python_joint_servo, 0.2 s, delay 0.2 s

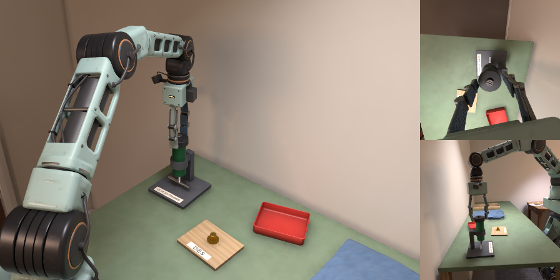R joints -31 52 -14 58 12 71 89, 618 259 1010, 0 -1 -100, 94 33 0, 67. Torso joints 407. Base. Camera -191 -488 1668, 68 52 -52, 63 -78 3
arm.servo_j([-0.540, 0.914, -0.252, 1.020, 0.203, 1.235, 1.551])
arm.gripper.move(0.067)
torso.move(0.407)
base.move(0.000, 0.000, 0.000)

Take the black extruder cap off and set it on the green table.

arm.servo_j([-0.615, 0.936, -0.417, 1.018, 0.346, 1.254, 2.341])
